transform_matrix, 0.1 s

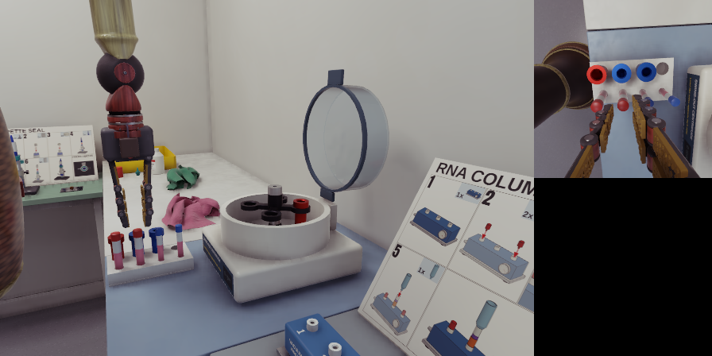R 381 -50 956, 0 0 -100, 96 -27 0, 28. Base. Camera 150 -755 1204, 61 75 -24, 77 -63 -1
matrix: 0.271 0.962 0.002 0.381 0.962 -0.271 -0.001 -0.050 -0.001 0.002 -1.000 0.956; gripper: 0.028
base: 0.000 0.000 0.000

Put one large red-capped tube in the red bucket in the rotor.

matrix: 0.271 0.962 0.002 0.382 0.962 -0.271 -0.002 -0.049 -0.001 0.002 -1.000 0.949
